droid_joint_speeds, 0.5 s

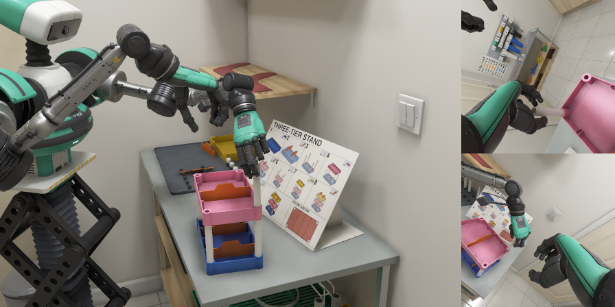R joints 78 53 -40 89 87 -82 -10, 553 -245 443, 12 11 -99, 75 64 16, 29, tips 15 25 124, 21 69 125, 4 69 125, -12 70 122, -28 72 109. L joints 78 -4 -47 46 64 -72 -53, 628 -97 282, 28 3 -96, -10 99 0, 29, tips 15 -25 125, 24 -69 125, 6 -69 125, -10 -41 66, -21 -39 59. Torso joints 326. Base. Camera 802 -1091 694, -21 91 -34, 98 21 -4

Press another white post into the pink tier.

[0.00, 0.00, 0.00, 0.00, 0.00, 0.00, 0.00, 0.69, 0.000, 0.000, 0.000, 0.000, 0.000, 0.000, 0.000, 0.000, 0.000, 0.000, 0.000, 0.000, 0.000, 0.000, 0.000, 0.04, 0.02, -0.08, -0.02, 0.09, 0.03, 0.00, 0.69, 0.000, 0.000, 0.000, 0.000, 0.000, 0.000, 0.000, 0.000, 0.000, 0.000, 0.000, 0.000, 0.000, 0.000, 0.000, 0.000, 0.000, 0.000, 0.000]
